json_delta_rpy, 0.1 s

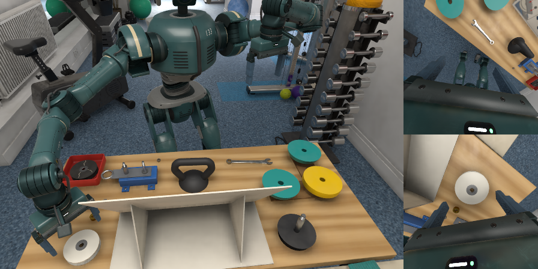R 498 -549 66, 0 1 -100, 36 -93 -1, 110. L 404 103 311, 0 0 -100, 0 -100 0, 110. Base. Camera 935 -423 655, -68 38 -63, 49 87 0

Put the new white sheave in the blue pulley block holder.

{"right": {"position": {"x": 0.2, "y": -0.2, "z": -0.9}, "rotation": {"roll": -0.2, "pitch": 0.0, "yaw": -0.5}}}
